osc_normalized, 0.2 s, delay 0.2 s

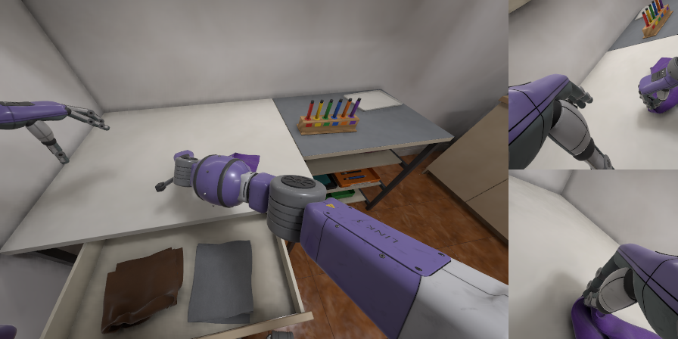R 579 257 837, 26 13 -96, 85 43 29, 0, tips 16 44 124, 22 52 126, 3 48 126, -13 47 122. L 495 434 1052, 18 -8 -98, -88 43 -19, 96, tips 15 12 123, 21 -106 124, 4 -106 125, -13 -107 122. Base. Head 0 49. Camera 157 0 1330, 66 0 -75, 0 -100 0

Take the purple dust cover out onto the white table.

[0.000, 0.000, 0.000, 0.000, 0.000, 0.000, 0.28, -0.002, -0.137, 0.013, -0.004, 0.102, 0.000, 0.005, 0.057, -0.004, -0.004, 0.058, -0.002, 0.000, 0.000, 0.000, 0.000, 0.000, 0.000, -1.00, 0.000, 0.000, 0.000, 0.000, 0.000, 0.000, 0.000, 0.000, 0.000, 0.000, 0.000, 0.000, 0.000, 0.000, 0.000, 0.000, 0.000]
